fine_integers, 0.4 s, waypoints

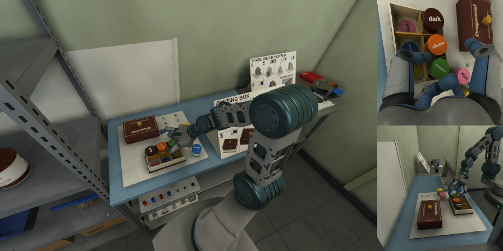R 479 -34 64, 48 39 -79, 62 -78 0, 60, tips 0 -41 157, 83 0 158, 0 38 158, 24 0 98. Base. Camera 27 125 671, 62 -33 -71, -47 -88 1
47879,-3421,6383,-26245,-9134,-9085,5984,0,-4077,15682,8289,0,15762,0,3807,15810,2385,0,9806,0,0,0

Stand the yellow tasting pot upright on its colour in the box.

47890,-3418,6809,-26241,-9133,-9086,5879,0,-3875,15729,8220,0,15744,0,3857,15772,2367,0,9888,1,0,-3
